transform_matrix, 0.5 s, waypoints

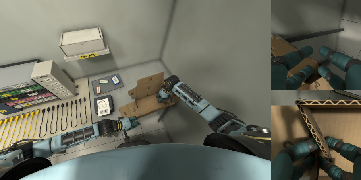R 437 -254 814, 2 1 -100, -27 96 0, 0, tips 20 5 125, 19 22 127, -19 7 128, -19 -9 128. L 278 -31 831, 20 -72 -67, -18 64 -74, 8, tips 19 12 131, 19 -12 132, -19 -12 131, -19 12 131. Base. Head -7 57. Camera 118 -8 1481, 54 -6 -84, -12 -99 0
right matrix: -0.962 -0.272 0.022 0.437 -0.272 0.962 0.006 -0.254 -0.022 0.000 -1.000 0.814; gripper: 0.000; thumb: 0.020 0.005 0.125; index: 0.019 0.022 0.127; middle: -0.019 0.007 0.128; ring: -0.019 -0.009 0.128
left matrix: -0.964 -0.179 0.198 0.278 -0.267 0.644 -0.717 -0.031 0.001 -0.744 -0.668 0.831; gripper: 0.008; thumb: 0.019 0.012 0.131; index: 0.019 -0.012 0.132; middle: -0.019 -0.012 0.131; ring: -0.019 0.012 0.131
base: 0.000 0.000 0.000
head: -0.117 1.001

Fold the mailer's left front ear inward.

right matrix: -0.963 -0.269 0.022 0.435 -0.269 0.963 0.000 -0.253 -0.021 -0.006 -1.000 0.804; thumb: 0.022 0.010 0.123; index: 0.019 0.018 0.127; middle: -0.019 0.004 0.127; ring: -0.019 -0.005 0.127
left matrix: -0.964 -0.140 0.225 0.346 -0.265 0.511 -0.818 -0.046 0.000 -0.848 -0.530 0.836; thumb: 0.019 0.011 0.131; index: 0.019 -0.013 0.132; middle: -0.019 -0.013 0.131
